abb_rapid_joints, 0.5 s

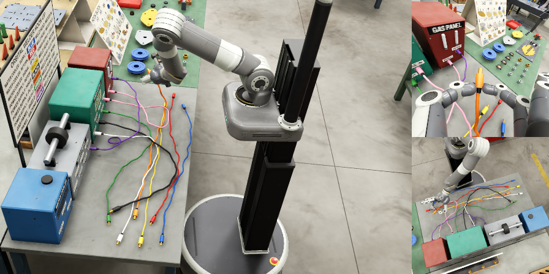R joints -5 56 -40 133 29 -45 128, 447 -406 205, 34 -74 -58, -83 -52 18, 10, tips 0 -20 157, 30 121 160, 0 14 160, -30 126 156. Torso joints 921. Base. Camera 465 1417 1490, -13 -73 -67, -99 8 9
MoveAbsJ [-5.2,55.9,-39.8,133.2,29.4,-45.2,127.6], vmax, fine, tool0;
g_MoveTo 10.1;
Set_thumb [0.0,-19.7,157.4];
Set_index [30.3,121.3,160.0];
Set_middle [0.0,13.6,160.4];
Set_ring [-30.3,125.9,155.8];
Set_torso [920.8];
Set_base [0.0,0.0,0.0];

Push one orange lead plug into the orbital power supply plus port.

MoveAbsJ [-3.9,55.1,-35.3,135.2,16.9,-58.9,129.7], vmax, fine, tool0;
g_MoveTo 0.0;
Set_thumb [0.0,-3.9,148.3];
Set_index [30.3,126.0,155.8];
Set_middle [0.0,-13.0,141.7];
Set_ring [-30.3,125.8,155.9];
Set_base [0.1,0.0,0.0];
